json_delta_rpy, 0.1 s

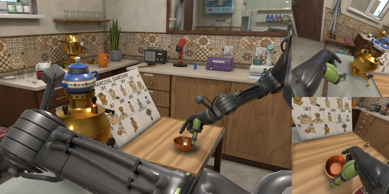R 398 -287 819, 38 25 -89, 56 -83 1, 72, tips 15 -12 123, 15 105 124, 6 44 74, -10 40 66, -22 39 60. L 592 296 1034, 7 -81 -58, -100 -9 0, 24, tips 15 -20 124, 15 -74 125, 7 -44 74, -10 -40 66, -22 -39 59. Base. Camera 250 688 1279, 30 -91 -28, -95 -32 0

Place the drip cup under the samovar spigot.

{"right": {"position": {"x": 1.9, "y": 0.9, "z": -3.9}, "grip": 0.74}}
